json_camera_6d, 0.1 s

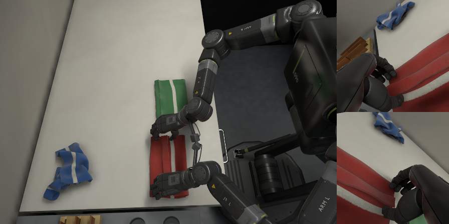R -16 105 1122, -11 55 83, -99 -4 -11, 40, tips 15 19 124, 21 74 125, 4 74 125, -12 75 121, -28 77 109. L -8 273 1012, -11 54 83, 99 4 11, 40, tips 15 -19 124, 21 -74 125, 4 -74 125, -12 -75 122, -28 -76 109. Base. Camera 1833, -4 -55 -84
{"right": {"position": [-0.016, 0.105, 1.122], "rotation": [0.023, 0.836, -0.548, -0.993, -0.044, -0.108], "gripper": 0.040, "thumb": [0.015, 0.019, 0.124], "index": [0.021, 0.074, 0.125], "middle": [0.004, 0.074, 0.125], "ring": [-0.012, 0.075, 0.121], "little": [-0.028, 0.077, 0.109]}, "left": {"position": [-0.008, 0.273, 1.012], "rotation": [-0.024, -0.840, 0.542, 0.993, 0.041, 0.107], "gripper": 0.040, "thumb": [0.015, -0.019, 0.124], "index": [0.021, -0.074, 0.125], "middle": [0.004, -0.074, 0.125], "ring": [-0.012, -0.075, 0.122], "little": [-0.028, -0.076, 0.109]}, "base": [0.000, 0.000, 0.000]}

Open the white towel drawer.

{"right": {"position": [-0.018, 0.106, 1.122], "rotation": [0.023, 0.837, -0.547, -0.993, -0.044, -0.108], "gripper": 0.040, "thumb": [0.015, 0.019, 0.125], "index": [0.021, 0.074, 0.125], "middle": [0.004, 0.074, 0.125], "ring": [-0.012, 0.075, 0.121], "little": [-0.028, 0.077, 0.109]}, "left": {"position": [-0.011, 0.274, 1.012], "rotation": [-0.024, -0.839, 0.544, 0.993, 0.045, 0.113], "gripper": 0.039, "thumb": [0.015, -0.020, 0.124], "index": [0.021, -0.074, 0.125], "middle": [0.004, -0.074, 0.125], "ring": [-0.012, -0.075, 0.122], "little": [-0.028, -0.076, 0.109]}, "base": [0.000, 0.000, 0.000]}
